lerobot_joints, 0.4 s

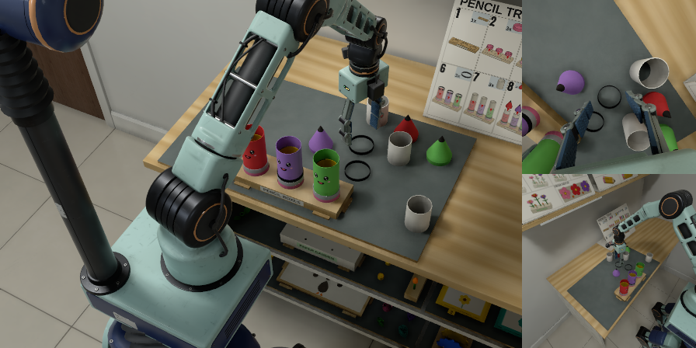R joints 14 44 9 92 -8 45 -67, 567 -74 64, 0 0 -100, 91 -42 0, 75. Torso joints 340. Base. Camera -486 -511 1189, 55 38 -74, 50 -86 -8
{"j1.pos": 14.2, "j2.pos": 44.2, "j3.pos": 8.8, "j4.pos": 91.9, "j5.pos": -8.4, "j6.pos": 44.7, "j7.pos": -67.2, "grip.pos": 54, "t1.pos": 339.9, "forward.pos": 0.0, "left.pos": 0.0, "turn_left.pos": 0.0}

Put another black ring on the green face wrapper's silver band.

{"j1.pos": 14.2, "j2.pos": 44.2, "j3.pos": 8.8, "j4.pos": 92.1, "j5.pos": -8.5, "j6.pos": 44.4, "j7.pos": -67.2, "grip.pos": 54, "t1.pos": 339.9, "forward.pos": 0.0, "left.pos": 0.0, "turn_left.pos": 0.0}
